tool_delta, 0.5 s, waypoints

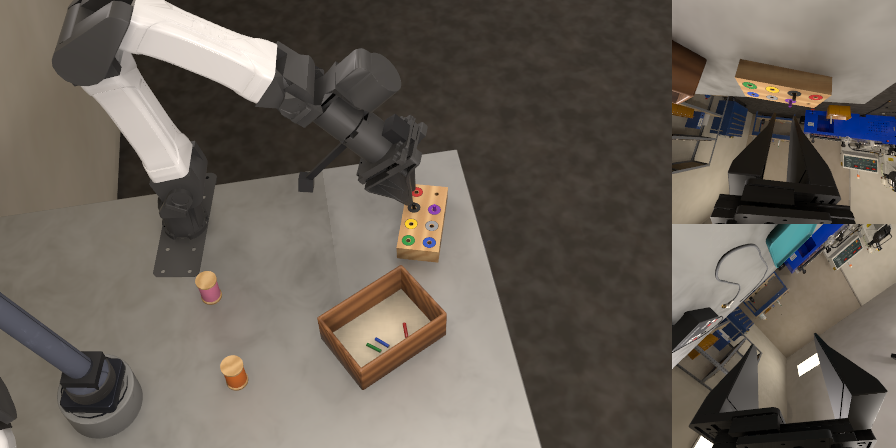R -139 882 153, 96 14 22, -13 -46 88, 75. L 22 939 769, 69 71 -15, 22 0 98, 22. Camera 1009, -7 79 61, 100 8 0

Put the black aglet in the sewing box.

R500500500 L510507511499499500500
